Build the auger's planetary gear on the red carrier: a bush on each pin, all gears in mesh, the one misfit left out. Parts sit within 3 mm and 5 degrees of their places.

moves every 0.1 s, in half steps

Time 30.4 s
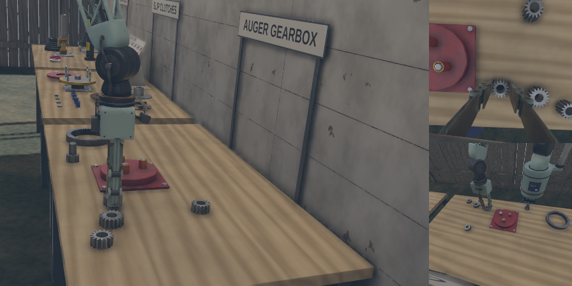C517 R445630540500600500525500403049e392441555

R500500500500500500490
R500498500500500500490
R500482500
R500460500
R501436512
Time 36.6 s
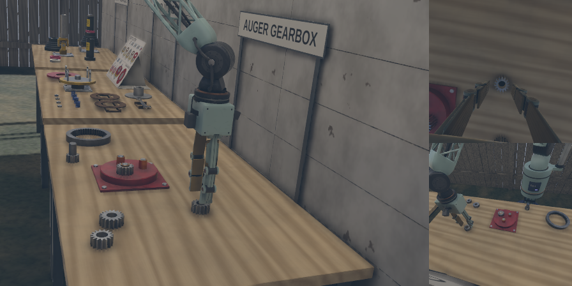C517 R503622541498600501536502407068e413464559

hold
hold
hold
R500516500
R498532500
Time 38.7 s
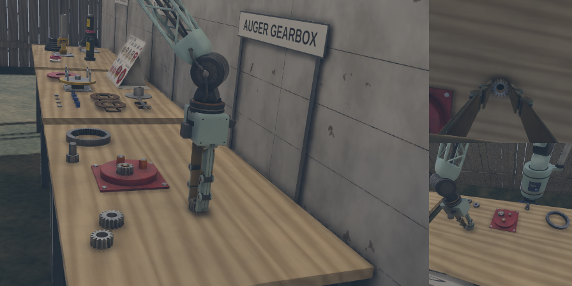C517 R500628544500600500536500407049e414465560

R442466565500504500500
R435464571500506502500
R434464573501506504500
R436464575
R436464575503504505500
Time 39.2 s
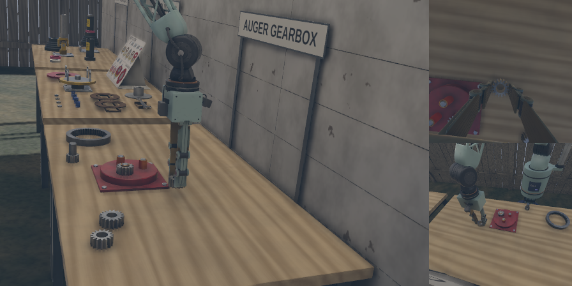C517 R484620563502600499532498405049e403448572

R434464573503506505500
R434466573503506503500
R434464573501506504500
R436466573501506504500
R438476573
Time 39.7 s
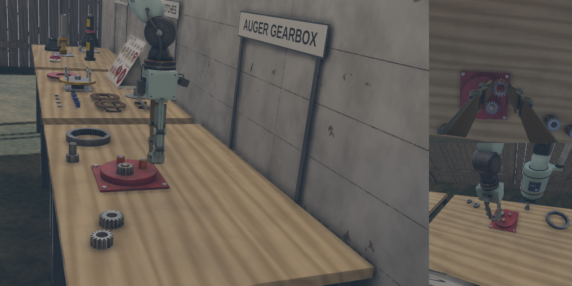C517 R466611582502600499526498404049e390434584

R442490565503504503500
R461512545
R480524523
R495522507
hold
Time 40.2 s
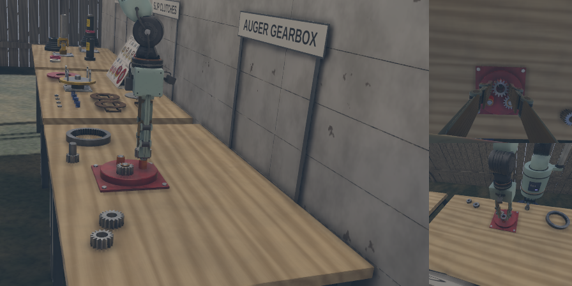C517 R457613592500600500525500403049e388432590

hold
hold
hold
R500502500
R500506500
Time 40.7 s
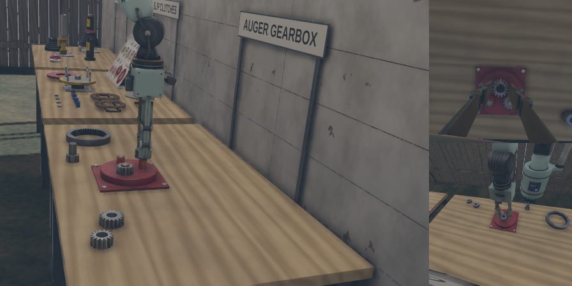C517 R457613592500600500525500403049e388433590

R500508500
R500510500
R500510500
R500510500
R500510500
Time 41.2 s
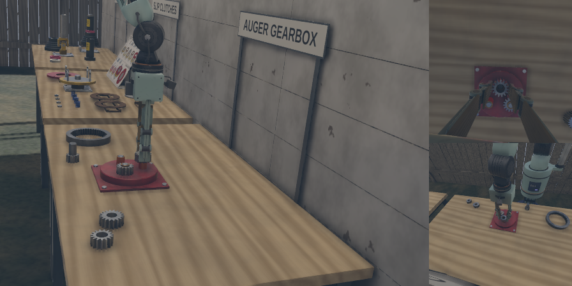C517 R457616592500600500525500403049e390434590

R500512500
R500512500
R498510500
R500510500
R500510500
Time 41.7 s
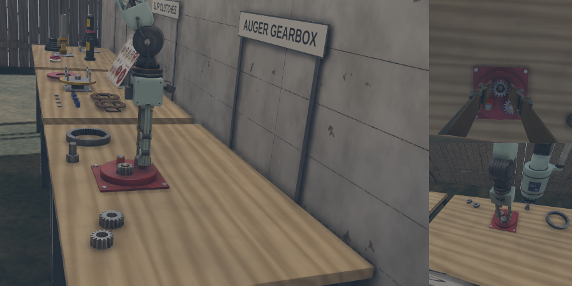C517 R457619592500600500525500403049e392436590

R500510500
R500510500
R500508500
R500506500
hold
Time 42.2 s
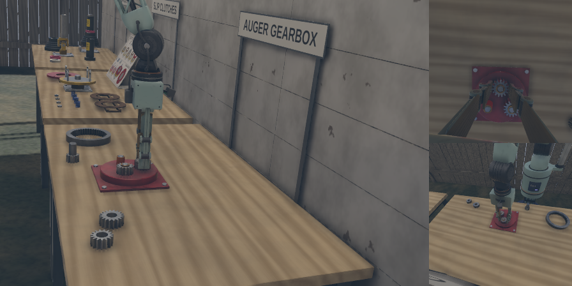C517 R457622592500600500525500403049e394438590

hold
R500500500500500500519
hold
hold
hold
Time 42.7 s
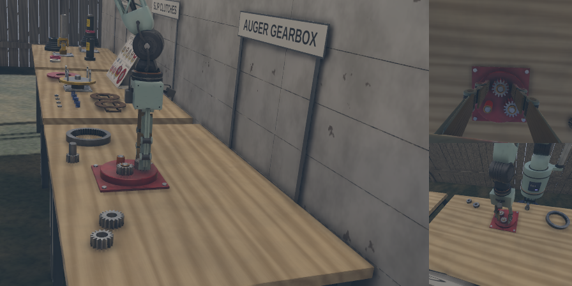C517 R457622592500600500525500403068e394438590

hold
R500486498
R500460498
R497446476500502500500
R496450442500504500500
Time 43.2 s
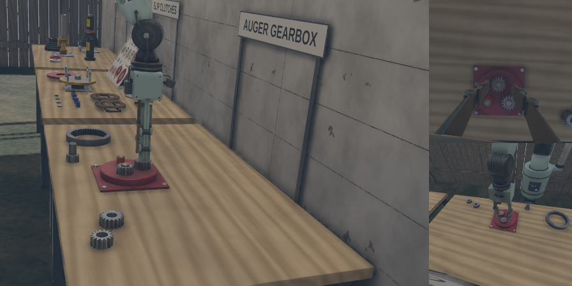C517 R457615591501600500524500403068e389433589

R493474411500506502500
R492494395500506502500
R491510391500508502500
R491514391498508500500
R492512393498508500500
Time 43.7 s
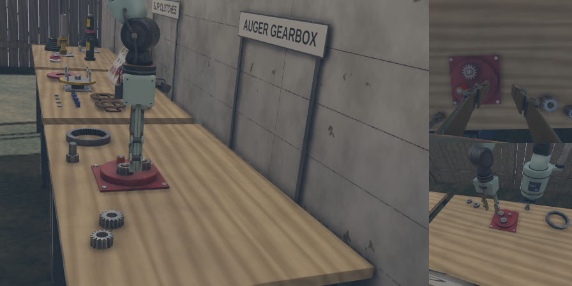C517 R455613561500600501518501402068e387432572

R491512393496508501500
R491512391496508501500
R490512394496508501500
R489512392496510501500
R491512391496510499500
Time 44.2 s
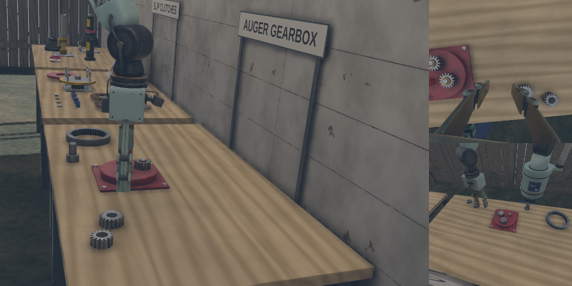C517 R453616533500600502510502400068e387436554

R491512391496508499500
R491512391496508501500
R492512393496508501500
R492512393496508501500
R492514393496506499500
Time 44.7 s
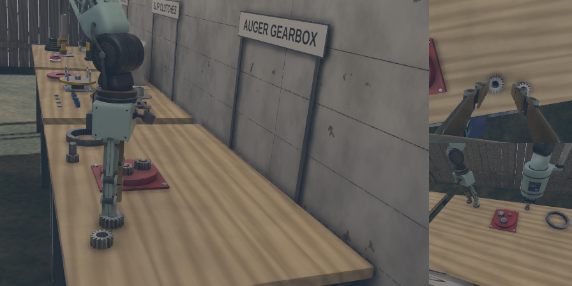C517 R450619504499600502502502400068e386441537

R492512397496506499500
R494514413
R495514438
R499510465496502501500
R499504486
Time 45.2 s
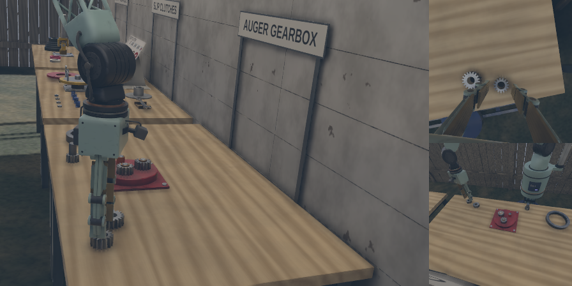C517 R449622487499600501499501400068e385446524

hold
hold
hold
hold
R500516502
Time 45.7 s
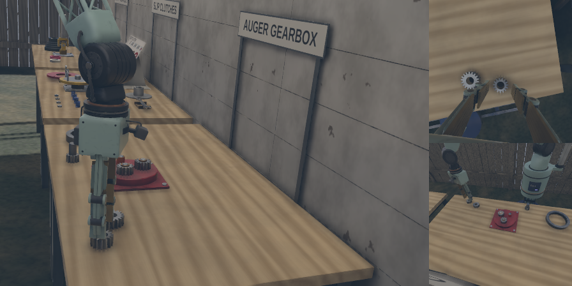C517 R449622487500600500499500400068e385446525

R502532502
R502538500
R500526500500500498500
R500514500
hold
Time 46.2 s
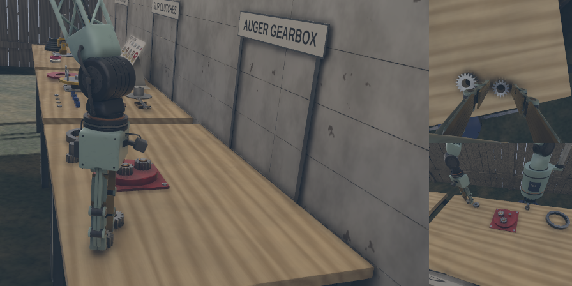C517 R449630487500600500499500400068e388450523

hold
hold
R500500500500500500460
R500500500500500500460
R500500500500500500460
R500500500500500500460
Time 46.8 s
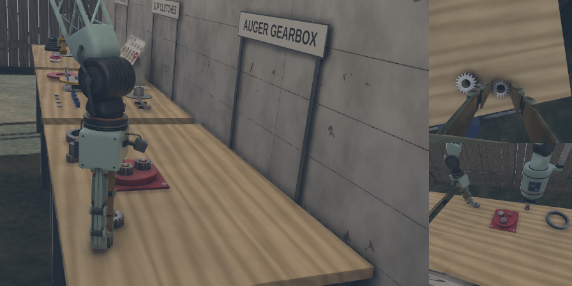C517 R449629487500600500499500400049e388450523

R500500500500500500460
R500500500500500500490
R500486502500500500490
R499462504500500500490
R497446525500502500500
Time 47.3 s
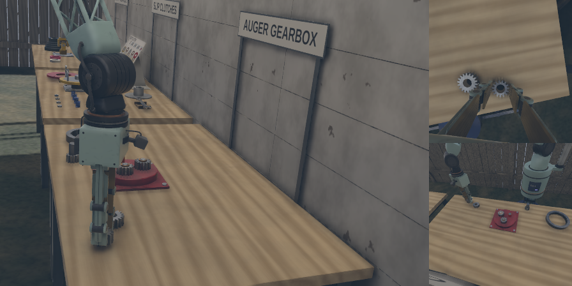C517 R449626488500600500499500400049e387448524

R495446560500504500500
R493460591500508502500
R492472608500510502500
R491484612502510502500
R491488612502510502500
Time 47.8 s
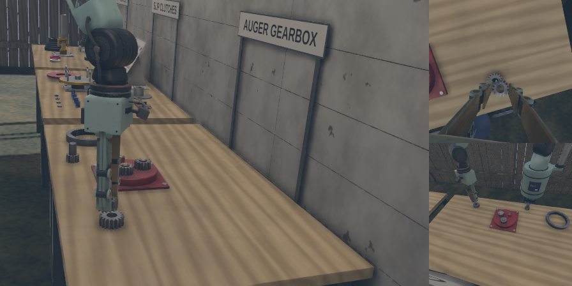C517 R447617510501600498492498400049e383437540

R491488612504512501500
R491488612504512501500
R491488612504512501500
R491486612504512501500
R491488610504514501500
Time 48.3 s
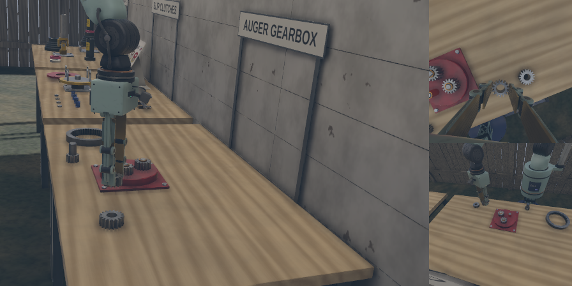C517 R445614537501600498482498402049e382430559

R491488610504514501500
R491488612504512501500
R492488614504512501500
R494488614504512501500
R492486614504510501500
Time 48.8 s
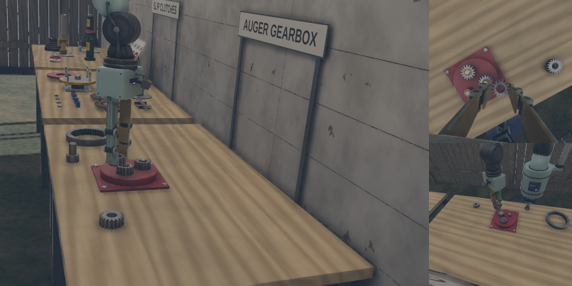C517 R442611570501600498470499405049e380426577

R493490610504510501500
R492496606504510501500
R494508587
R496520558504504501500
R500522529504502501500
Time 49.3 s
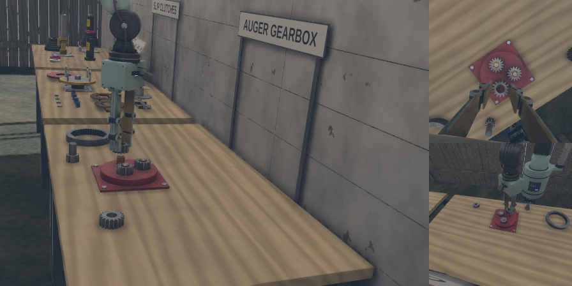C517 R440610593500600498464499407049e379425592

R500514510
hold
hold
R500498500
R500500500
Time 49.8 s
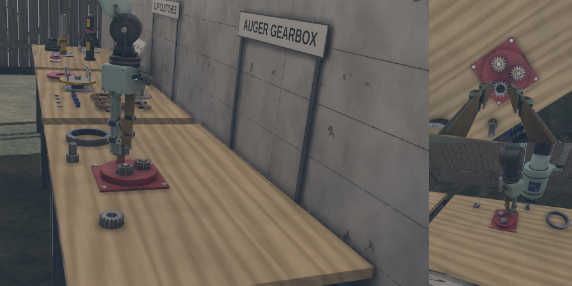C517 R440613595500600500463500407049e381426592

R500502500
R500506500
R500510500
R500512500
R500510500
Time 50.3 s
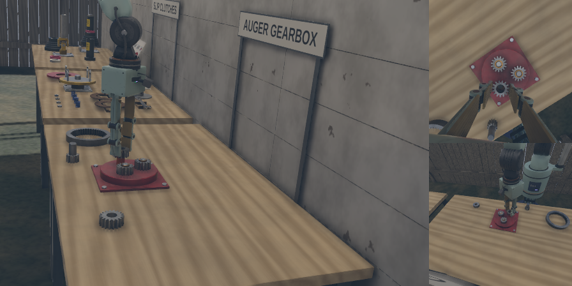C517 R440615595500600500463500407049e382428592

R500510500
R500510500
R500512500
R500510500
R500510500
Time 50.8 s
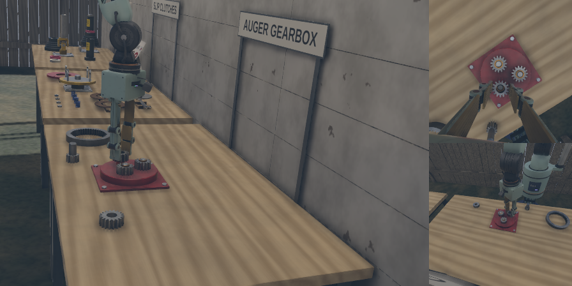C517 R440618595500600500463500407049e385430592

R500510500
R500510500
R500510500
R500510500
R500508500
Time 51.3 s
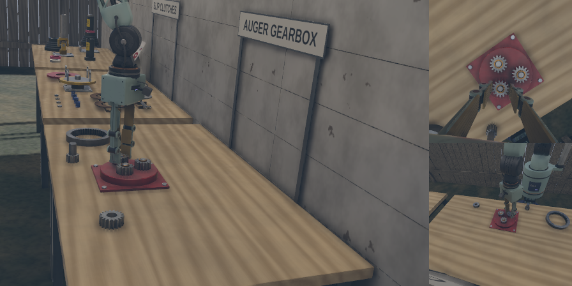C517 R440621595500600500463500407049e387431592

R500506500
hold
hold
hold
R500500500500500500512
hold
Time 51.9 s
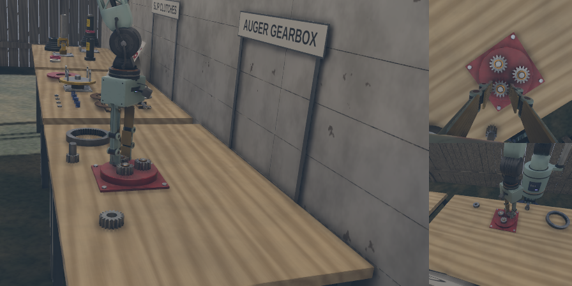C517 R440622595500600500463500407049e387432592

hold
hold
R500498500
R498480500
R495458503
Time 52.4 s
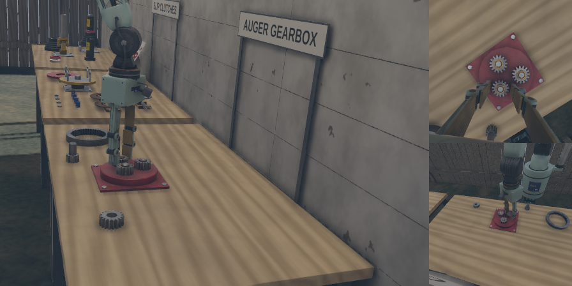C517 R440621595500600500463500407061e386431592

R468450515
R441458529
R416476538
R409490542
R407500542
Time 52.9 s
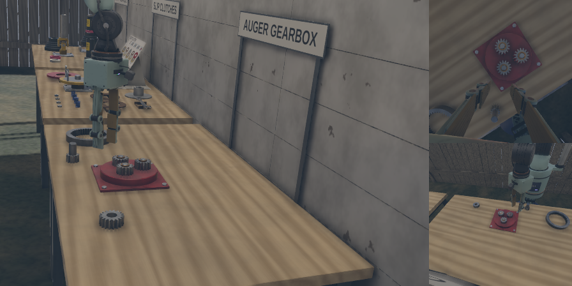C517 R424612603501600500463500407061e373421597

R407500542
R410500540
R416500538
R433504531
R451506521
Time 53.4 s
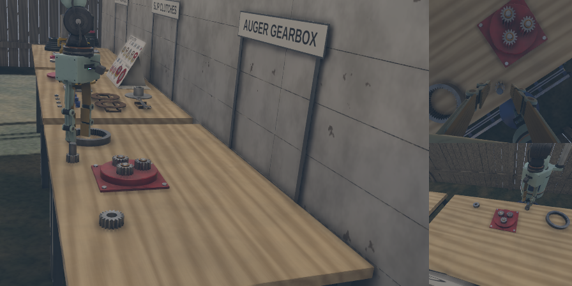C517 R402612613502600499463500407061e363416605

R475506509
hold
R500502500
hold
hold
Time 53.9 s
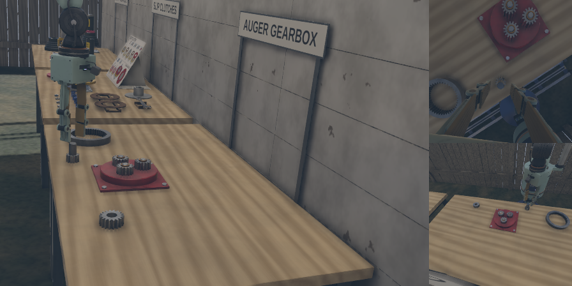C517 R399613614500600500463500407061e363416606

R500512500
R500524500
R500536500
R500538500
R500534500
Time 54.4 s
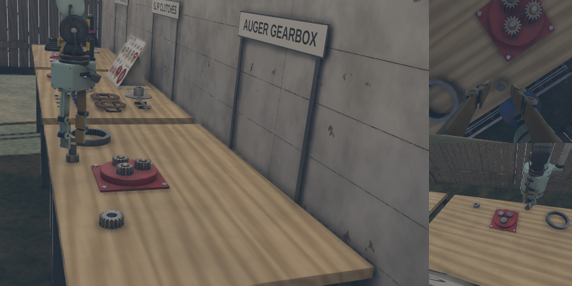C517 R399619614499600500463500407061e370420607

R500524500
R498512498
hold
hold
hold
